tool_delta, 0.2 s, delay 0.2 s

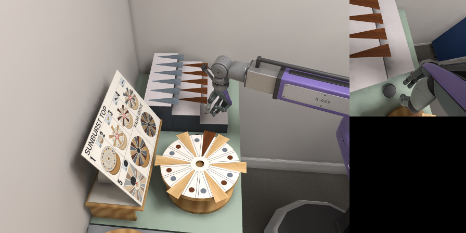R 111 946 1004, -51 81 -30, 68 59 43, 23, tips 15 29 122, 23 67 123, 6 67 123, -9 31 79, -18 32 70. Base. Camera 1109, -3 69 72, 100 4 0

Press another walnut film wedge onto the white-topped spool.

R583570476515543548500t500500500i500500500m500500500r500500500l500500500 B500500500
